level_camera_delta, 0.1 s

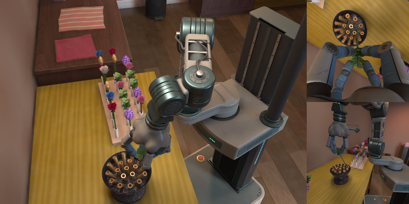R -27 742 522, -23 97 8, 2 8 -100, 30, tips 0 -22 157, 24 0 156, 0 27 157, -26 0 157. Base. Camera 1847, 0 71 70, 100 0 0

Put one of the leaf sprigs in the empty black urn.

R496506476503481500485t500509496i487500495m501484493r514500494
